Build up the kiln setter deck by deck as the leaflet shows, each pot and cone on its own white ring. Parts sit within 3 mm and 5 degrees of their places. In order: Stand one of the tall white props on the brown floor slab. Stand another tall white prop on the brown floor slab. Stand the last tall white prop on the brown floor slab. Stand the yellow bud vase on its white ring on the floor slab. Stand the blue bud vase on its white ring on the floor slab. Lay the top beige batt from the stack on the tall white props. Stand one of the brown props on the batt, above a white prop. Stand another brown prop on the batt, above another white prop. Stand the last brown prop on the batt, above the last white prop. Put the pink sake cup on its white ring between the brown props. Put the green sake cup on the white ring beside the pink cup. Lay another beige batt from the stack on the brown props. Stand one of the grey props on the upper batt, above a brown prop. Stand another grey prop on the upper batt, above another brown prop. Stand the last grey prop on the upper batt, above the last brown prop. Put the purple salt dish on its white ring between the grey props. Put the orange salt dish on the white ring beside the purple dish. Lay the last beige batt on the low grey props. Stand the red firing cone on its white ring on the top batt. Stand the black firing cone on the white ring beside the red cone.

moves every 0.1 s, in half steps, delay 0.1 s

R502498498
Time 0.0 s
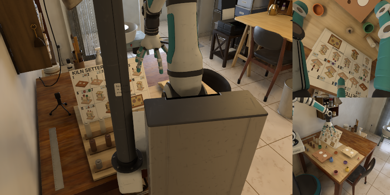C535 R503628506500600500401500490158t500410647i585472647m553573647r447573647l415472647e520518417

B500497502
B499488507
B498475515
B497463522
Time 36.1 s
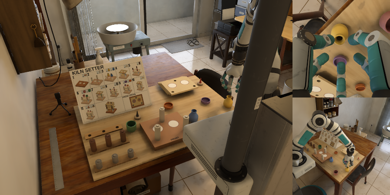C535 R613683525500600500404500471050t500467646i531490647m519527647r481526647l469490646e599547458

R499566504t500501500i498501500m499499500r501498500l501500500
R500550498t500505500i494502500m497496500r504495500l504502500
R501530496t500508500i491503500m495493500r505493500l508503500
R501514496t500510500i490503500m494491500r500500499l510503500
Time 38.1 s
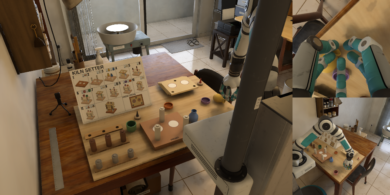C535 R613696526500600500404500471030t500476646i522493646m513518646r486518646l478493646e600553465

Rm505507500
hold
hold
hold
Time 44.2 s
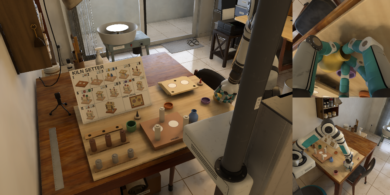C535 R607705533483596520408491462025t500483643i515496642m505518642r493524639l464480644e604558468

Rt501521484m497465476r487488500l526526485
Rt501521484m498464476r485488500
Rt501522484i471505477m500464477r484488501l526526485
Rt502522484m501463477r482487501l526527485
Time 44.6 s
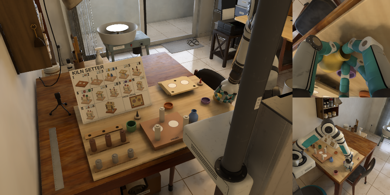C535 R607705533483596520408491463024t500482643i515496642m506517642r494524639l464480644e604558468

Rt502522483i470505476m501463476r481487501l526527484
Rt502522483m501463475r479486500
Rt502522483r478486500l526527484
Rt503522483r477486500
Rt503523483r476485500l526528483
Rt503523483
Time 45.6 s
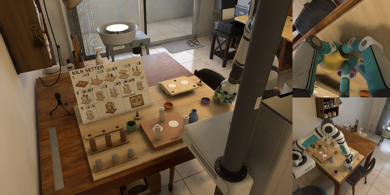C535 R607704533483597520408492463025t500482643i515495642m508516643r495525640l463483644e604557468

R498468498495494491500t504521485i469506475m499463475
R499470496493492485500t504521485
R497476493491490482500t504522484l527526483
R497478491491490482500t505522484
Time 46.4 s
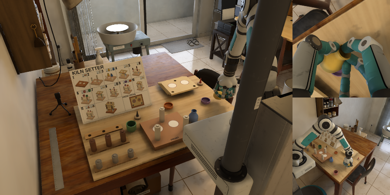C535 R607695530504600507413507451025t500482643i515494642m508516643r495525640l463483644e596552465

R498486487491490482500t504523483
R498486487491490482500t504522484
R498486486491490482500t505522484
R499486484491492482500t505522484
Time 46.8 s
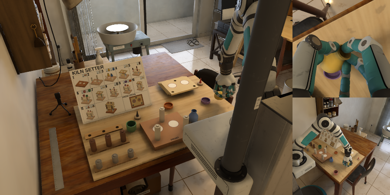C535 R607693527517599501418514444025t500482643i515494642m508516643r495525640l463483644e592551464

R499488484491492482500t505522484
R499488482491490482500t505522484l528526482
R497488479491490484500t505522484i469505474
R499488482492492486500t505522484m499464476
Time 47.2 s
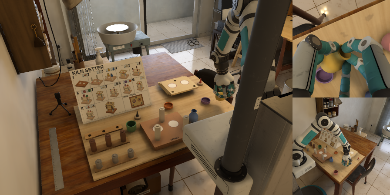C535 R607690523530595496425520438025t500482643i515494642m508516643r495525640l463483644e588550463

R500492488t505522484r475483499l528526481
R501498494498498498500t505522484
Rt505522484
Rt505522484l528525481
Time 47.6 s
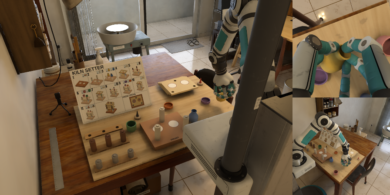C535 R607690522533594494427522435025t500482643i515494642m508516643r495525640l463483644e587550463

R500496498t505522484
R499496494497498493500t505522484i469504474
R496496489494494487500t505522484m499465476
R494498489493490483500t505521485
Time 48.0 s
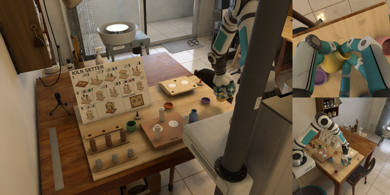C535 R607689521537592493429524433025t500482643i514493642m509516643r496525640l463484643e585550464

R496498487493488483500t505521485l528523482
R496498487493488483500t505521485i470506475
R496498487493488483500t504521485l529522482
R496500489493488481500t504521486
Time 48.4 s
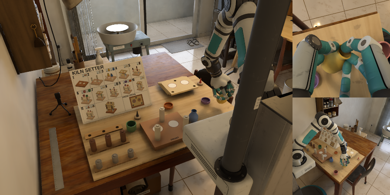C535 R606689519550586492439528426025t500481643i514493642m509515643r496525639l463484643e581552465

R496500489493488481500t504521486l529521482
R496498489493490481500t504521485
R498498489491490482500t504522484i470507475m498466477r474484500
R498500489491488482500t504522485
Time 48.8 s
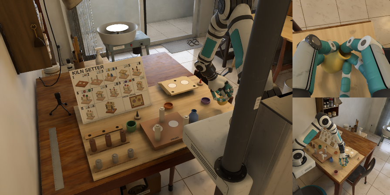C535 R606689517562578492449532420025t500481644i514493642m509515643r496525639l463484643e576555467

R498502489493488481500t504522485l529520482
R498502489493488481500t504522485
R495500491493488483500t504522484l530520481
R496500489493490483500t504522485l529520482
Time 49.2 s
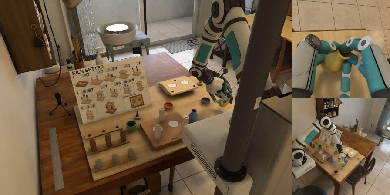C535 R605689515573568494461533414025t500481644i514493642m509515643r496525640l465483642e571558469

R498502489491490480500t504521485
R498504489491488480500t504522485i489508490m496464473r479481496l504514497
R498504489493488481500t503522484i487505488m483471473r520494490l491498509
R498504487493488483500t503522485i486505488m480474475l491493510
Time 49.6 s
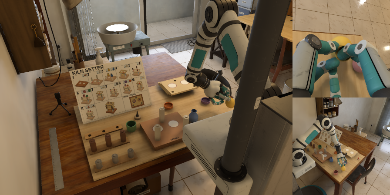C535 R605690513582557497474533409028t500481643i504498636m517511643r475509638l486500633e566563472

R498504489493488483500t502522485i483504486m478476476r519498494l502495503
R498506489491488480500t503523484i488503490m482471473r497503503l509500496
R500508490491490480500t503524483m483470472l510502494
R499510492493490483500t503523483i492501493m485469473r500502502l498504500
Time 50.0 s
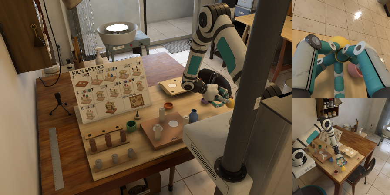C535 R604691511589545501486530406020t500482643i501499635m511515643r486510636l485495637e561569474

R501510494494490487500t503523483r501501501l498505500
R501506496497494491500t503522485i492500494m486469474
Rt503521486i491501493m484470474r500501501l506500497
Rt503521485m484470473
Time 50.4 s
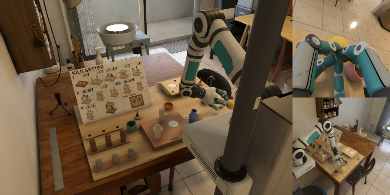C535 R604692511592539504492528404020t500482642i501499635m511515643r486510636l484497637e559573475

Rt503522484i492500493r501500500
Rt503523484m484470474
Rt503523484i492500494r501499499
R502500498t503522485i494499496m485470475r502498499l501504499
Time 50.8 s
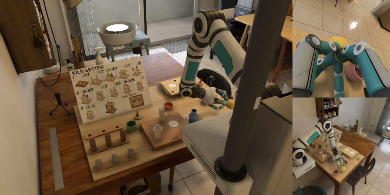C535 R604692511592539504492528404019t500482642i501499635m511515643r486509635l484496637e559573475

R504500499t503522484i495498496r502498498l501504498
Rt503522484m485471475l502504498
Rt502522484i493499495m484471475l506500497
Rt502522484i494498496m484472475
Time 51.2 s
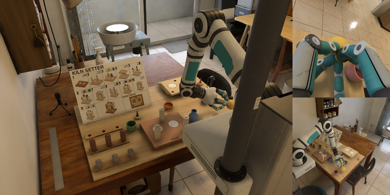C535 R604693511592539504492528404020t500482642i502498635m511515643r486509635l484496636e559573476

Rt502522485i495497498m485472476r503497498l502503499
R500496498499502504500t502522485i496497498r503497497l502504498
R496492499500504512500t502522485r504496497l503504498
R494490501503506519500t502522485i496497498m485472477l503504497
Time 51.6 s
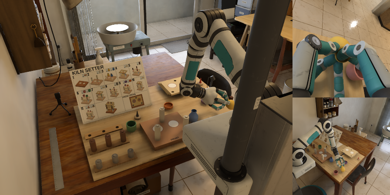C535 R604692511591542502489528405020t500482643i502498636m510515643r486509635l484496636e560571475

R494490499503506521500t502523484i495497497r503496497l506500497
R494492499503506521500t502523484m484473477
R494492501502508523500t502523484r504496496
R494492501502508523500t502522485i497496499m486473478r505495496l503504498
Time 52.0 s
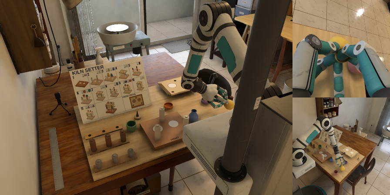C535 R602691511583556499481527406020t500482643i501498635m509516643r485509635l484495636e564563471

R494494499502508523500t502522485r505495495l504505497
R494496499502506523500t502522485i498495500
R494494501502506523500t502522485
R496496499503508521500t502523484i497496498m485474478l505501497
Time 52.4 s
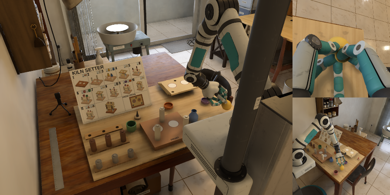C535 R600691511572569496472525407020t500482643i502497636m510516643r486509634l484496636e568557468

R496496499503508521500t502523484
R494496499502508523500t502522486i498495500r505495495l504504498
R494498499502506523500t502522485m486474479l504505497
R494498501502506523500t501522485i499494500r505494494
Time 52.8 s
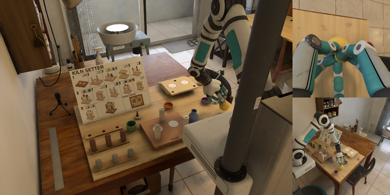C535 R598691511560579494463521410020t500482643i502497636m510516643r486508634l484495636e572553465

R494500499502506523500t501523484i497496499l505501497
R494500499502508523500
R496504499500508522500t501523484i498495500m485475480l505501498
R496504501501506520500
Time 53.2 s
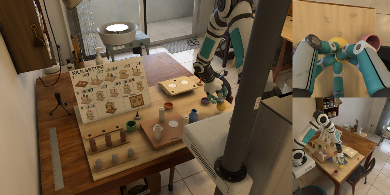C535 R596692511546588492455515412019t500482643i502497636m510516643r486508634l485494636e576550463

R498506500503506519500t501522485i499494501m486475480l505505497
R500506498502504514500
R500502498501502508500
Rt501522485i499493501m486475481r506494494l506506496
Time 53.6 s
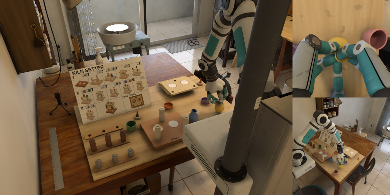C535 R595693511537593491451511413019t500482643i502497636m509516643r486508634l485495636e579549462

R500498498
hold
R502504498500500498500i500493501m486476481l507506495
R502512498501500496500t501523484i499494500l504502498
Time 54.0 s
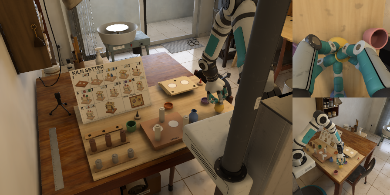C535 R595693511537593492451512413019t500482643i502497637m510516643r486508634l485495636e579549462

R502518498499500496500t500522485i499493501l505505497
R502516498l506505496
R500510498
hold
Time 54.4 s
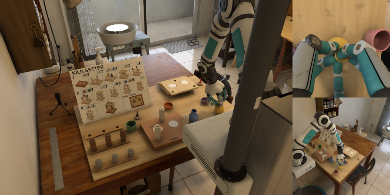C535 R596697511539592491451512413019t500482643i502496637m510516643r486508634l485495636e578552465

Rt500521486i501492502m486477483
R498498500i501493502m487479484l502501500
R496498499t500513493i507492505m491484489r502500499l496499503
R494498501t500508496i512492506m494489493r498506503l490497505
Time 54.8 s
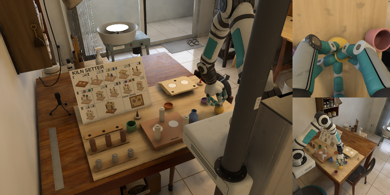C535 R595697511539592491451512413020t500481643i503496637m510516643r486508634l484494637e578552465

R494498501t500504498i505496503m497494497r499503502l496499502
R494498501t500501499i499501499m500500501r500499500l504501497
R494496501m500501500r500497498l506502496
R494496501t500501499i499501500r500498499l503501498
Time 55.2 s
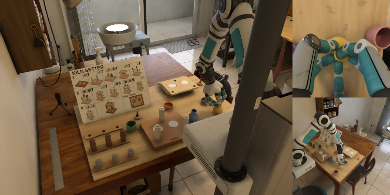C535 R593697512539592491451512413023t500479644i504496637m510517645r486509634l483494637e577552465

R494494501m500500499r499500500
Rt500499499i502499501m501501500r499502501l498500501
R498496500t500498500i505499502m502502500r499503502
Rt500498500i505498502m502502500r500502502l499500501
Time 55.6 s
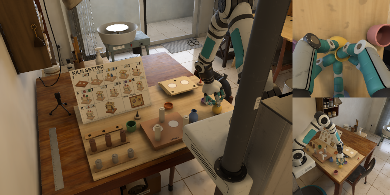C535 R592696512539592491451512413026t500478644i505496638m511519644r485510635l482494637e577552465

Ri503499501m501501500r500500501l500500501
Rr501499500l501500500
Ri499500500r501498499l502500500
R500498498t500498500i502499500m502502500r499500500l500499500
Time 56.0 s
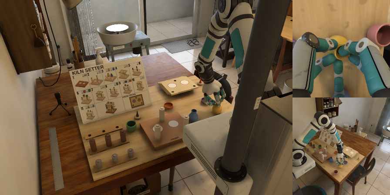C535 R592696512539592491451512413027t500476644i508495639m512519644r485510636l483494638e577552465

R500496498t500494501i512497504m505505501r497508506l493498505
R500492498t500493502i519496507m506506502r496512509l489497507
R498490498t500494502i519496506r497512508l490497507
R498486498i513497504m503503501r498508505l493498504
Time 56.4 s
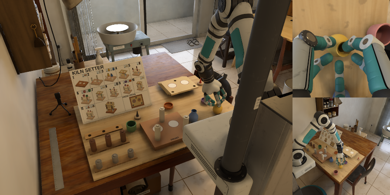C535 R592695512539592491451512413043t500469646i523492644m518525646r482520644l474491644e577551464

R500484500i507498502r499505503l495499502
R500480500t500497500i506499501m502503500r498505501l495499501
R500474500t500497500r498504501l496499501
R502474498502504502500t500497500i504499500m502502500r498504500l496499500
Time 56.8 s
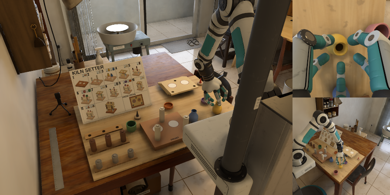C535 R591691512539592491452512413051t500466646i532490646m520527646r480527646l468490646e577549461

R502480498503510505500t500496500i504499500m503503500r498504500l496499500
R504484499505516507500r498503500
R504486499507518509500
R504488499506520511500
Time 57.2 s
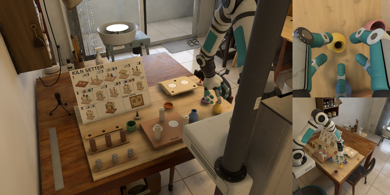C535 R592687512533594491443513419059t500462646i536489646m522530646r478530646l465489646e579546458

R504488499506520511500
R504488499507518509500
R504488499507518509500
R504490499506520511500
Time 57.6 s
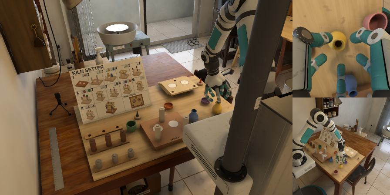C535 R592685512525596491431512429060t500462646i536489646m523530646r478530646l464489646e582544456

R504490499506520511500
R504490499507518509500
R504490499507518509500
R505490497507520509500
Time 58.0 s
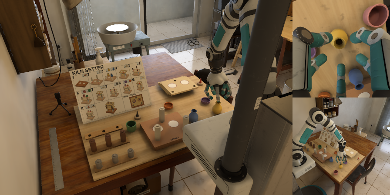C535 R592683512517598493421509440060t500462646i536489646m523530646r478530646l464489646e585542454

R504490499506520511500
R504488499506518511500
R506488499507518509500
R507488497507518509500
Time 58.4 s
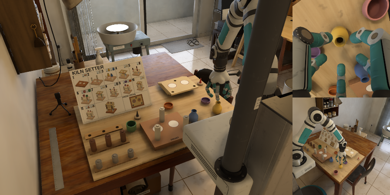C535 R593681512509600496412505452060t500462646i536489646m523530646r478530646l464489646e587540451

R505488497507520509500
R504488499505518509500
R504488499505516509500
R504490499505512507500
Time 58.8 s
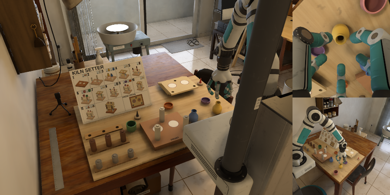C535 R594679512502600499407501464060t500462646i536489646m523530646r478530646l464489646e589538448

hold
R500498498
hold
hold
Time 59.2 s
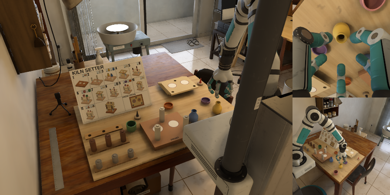C535 R594679513500600500406500466060t500462646i536489646m523530646r478530646l464489646e590538447

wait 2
R499498496
hold
R500498498
hold
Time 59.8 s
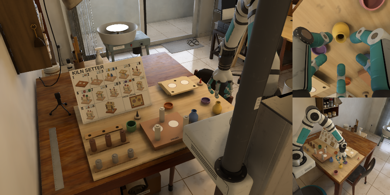C535 R593679512500600500406500466060t500462646i536489646m523530646r478530646l464489646e589538447

hold
R502528498t500501500i499500500m499500500r501499500l501500500
R502558498t500505500i496501500m497497500r503497500l504501500
R502572498500500502500
R500566500t500505500i495501500m497496500r503496500l505501500
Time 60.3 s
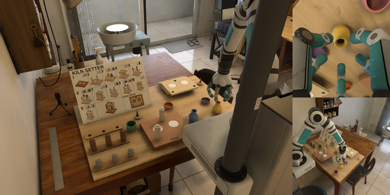C535 R594689512500600500406500466053t500466646i533489646m521529646r480528646l467489646e590543454

R500550498t500506500i493502500m496495500r504494500l507502500
R501530496t500508500i491503500m495493500r505492500l509503500
R500512498t500510500i490504500m494491500r506491500l510504500
Rt500511500i489504500m494491500r507490500l511504500
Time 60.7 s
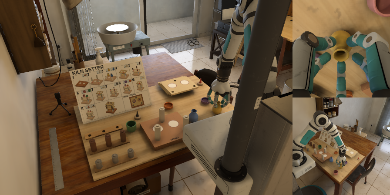C535 R593697512499600500406499466036t500475647i524492647m516522646r485521647l476492646e590547460

Rt500501500i497501500m498497500r502498500l502501500
R502498498t500508496i488504494m493490494r507490494l512504494
Rt500518490i476508485m485480486r515480485l524508485
Rt500527483i466511474m479472475r521472474l534511474
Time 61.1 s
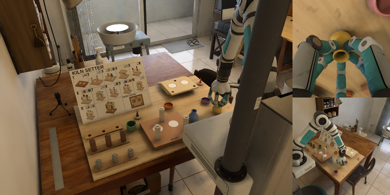C535 R594697512500600500406499466020t500482645i517495645m511515645r490514645l483495645e591547460

Rt500527482i465511471m479471472r521471472l535511471
Ri464511471l535511471
Rm478471472
hold
Ri464510470r521470472
hold
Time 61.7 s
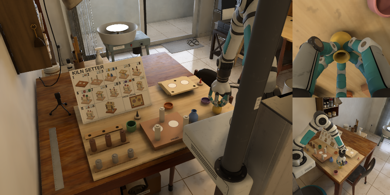C535 R594697512500600500406500466019t500483645i517495645m511515645r490514645l483495645e591547460

R498494498
R489478494
R474458487
R449442475500498500500t500525483i465510471r521471472l535512472
R431434466500496500500
